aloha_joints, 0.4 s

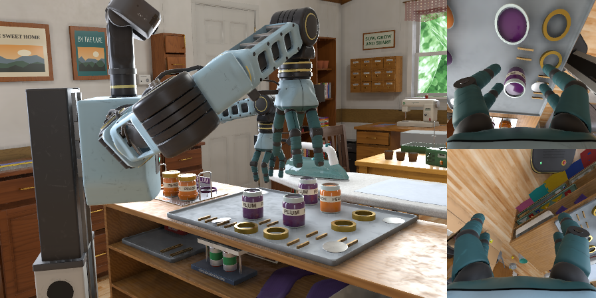R joints 129 76 -98 115 -68 113 132, 368 -331 315, 0 0 -100, 0 100 0, 112, tips 19 -66 131, 19 66 131, -19 66 131, -19 -66 131. L joints 81 54 -74 106 88 -100 94, 461 229 160, -1 0 -100, -73 -68 1, 65, tips 19 41 131, 19 -40 131, -19 -40 131, -19 40 131. Torso joints 702. Base. Camera 112 -1116 445, 15 98 -14, 99 -16 -4
[1.420, 0.951, -1.293, 1.857, 1.534, -1.752, 1.639, 0.58, 0.019, 0.041, 0.131, 0.019, -0.040, 0.131, -0.019, -0.040, 0.131, -0.019, 0.040, 0.131, 2.260, 1.332, -1.710, 2.000, -1.186, 1.977, 2.307, 1.00, 0.019, -0.066, 0.131, 0.019, 0.066, 0.131, -0.019, 0.066, 0.131, -0.019, -0.066, 0.131, 0.702, 0.000, 0.000, 0.000]

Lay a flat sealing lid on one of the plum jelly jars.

[1.471, 0.480, -1.332, 1.436, 1.447, -1.748, 2.077, 0.58, 0.019, 0.041, 0.131, 0.019, -0.041, 0.131, -0.019, -0.040, 0.131, -0.019, 0.041, 0.131, 2.261, 1.332, -1.709, 1.998, -1.184, 1.979, 2.307, 1.00, 0.019, -0.066, 0.131, 0.019, 0.066, 0.131, -0.019, 0.066, 0.131, -0.019, -0.066, 0.131, 0.701, 0.000, 0.000, -0.001]
